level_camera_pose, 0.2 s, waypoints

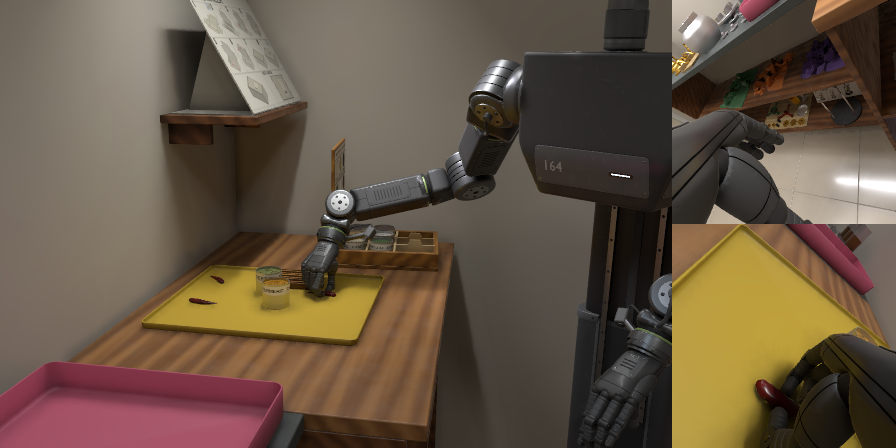R -25 521 1453, -1 100 -2, -48 -2 -88, 6, tips 15 25 90, 15 51 91, 5 37 61, -8 34 55, -18 32 49. L 383 518 897, 0 100 -1, 86 0 51, 81, tips 13 10 103, 18 -89 104, 3 -90 105, -11 -90 102, -24 -88 86. Base. Camera 521, 0 24 97, 100 0 0
R494630613499600498452498412006t500500500i500500500m500500500r500500500l500500500 L596629474500600499586500551081t500500500i500500500m500500500r500500500l500500500 B500500500

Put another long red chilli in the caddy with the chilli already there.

R494630613499600498453498412000t501504499i501496499m500500496r500500498l501500498 L596629474500600500586500551081
